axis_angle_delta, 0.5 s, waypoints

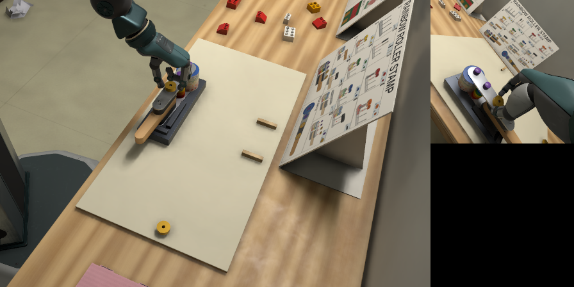R 417 -121 106, 0 0 -100, 93 -36 0, 17, tips 14 25 125, 16 68 125, 7 44 70. Base. Camera 289 -805 763, 22 59 -78, 97 -24 10

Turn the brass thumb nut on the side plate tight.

position: 0.0 0.0 0.0; gripper: 0.0; thumb: -0.9 1.6 -0.1; index: 1.0 -1.5 -0.2; middle: 0.0 0.0 -0.1
base: 0.0 0.0 0.0
